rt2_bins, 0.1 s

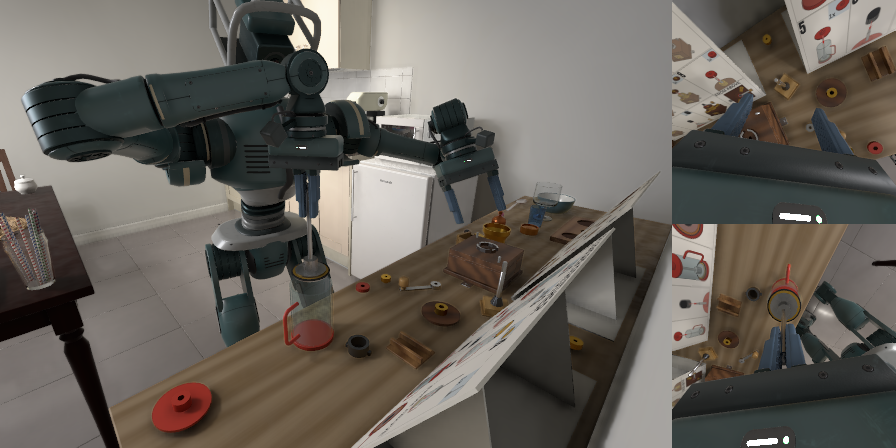R 389 -64 265, 1 0 -100, -68 -73 -1, 7. L 458 298 217, 46 8 -88, -41 -87 -29, 80. Base. Camera 864 -291 446, -80 47 -37, 51 86 0

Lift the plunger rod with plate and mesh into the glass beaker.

0 128 128 126 128 128 129 255 128 128 128 128 128 128 69 128 128 128
